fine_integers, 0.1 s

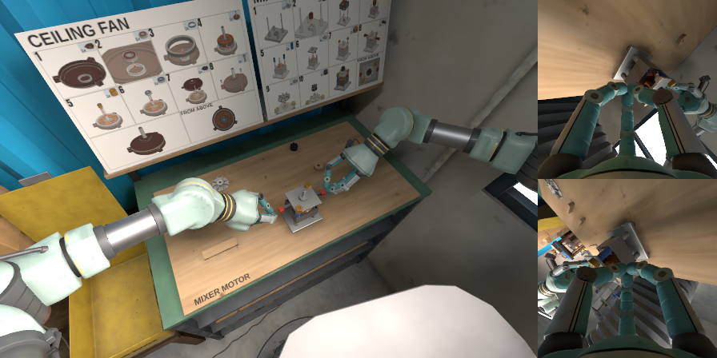R 515 -106 104, -16 69 -70, -77 -54 -35, 0, tips 0 -9 144, 7 3 145, -6 3 145. L 472 80 109, 14 -65 -75, 93 -17 32, 0, tips 0 8 147, 7 -4 148, -6 -4 147. Base. Camera 185 146 683, 56 -13 -82, -24 -97 -1
51481,-10611,10373,-22386,9750,6085,0,0,-921,14402,658,282,14484,-648,292,14495,47249,7978,10890,19715,14660,-3874,0,0,802,14743,739,-384,14766,-620,-376,14750,0,0,0

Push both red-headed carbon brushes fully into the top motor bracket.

51466,-10613,10312,-22383,9748,6096,0,0,-958,14413,663,274,14467,-651,284,14478,47342,7687,10272,19188,14236,-3964,0,0,416,14530,143,-88,14459,85,30,14445,12,2,1
